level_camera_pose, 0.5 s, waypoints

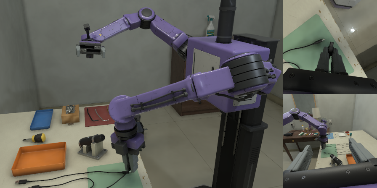R -214 226 1040, 23 7 -97, -97 -11 -23, 94. L -32 512 658, 10 99 4, 86 -6 -51, 12. Camera 1386, 0 37 93, 100 0 0
R447557510523507403403489477094 L492628414510599504586494449012

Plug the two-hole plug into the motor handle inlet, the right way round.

L487620424514599494599486509000
